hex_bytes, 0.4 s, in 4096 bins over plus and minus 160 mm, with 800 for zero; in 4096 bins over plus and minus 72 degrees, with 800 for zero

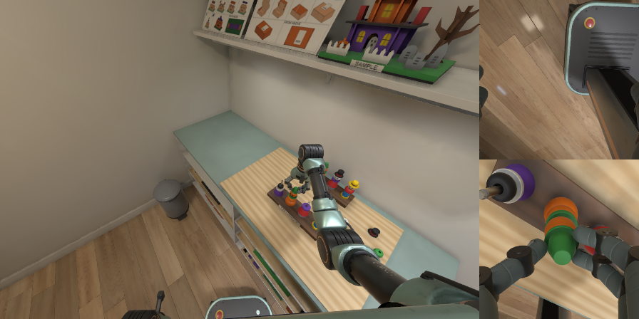R 268 647 441, 0 100 0, 96 0 -26, 22, tips 0 -20 145, 12 21 147, -12 18 145. L -253 808 -21, 0 100 0, 100 0 4, 126, tips 0 75 145, 12 -74 147, -12 -74 147. Base. Camera 1614, 0 71 70, 100 0 0

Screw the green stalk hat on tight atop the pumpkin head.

7F480C8017FA80029BD3B800800800800800800800800800800800800800800800000800800800800800800800800800800800800
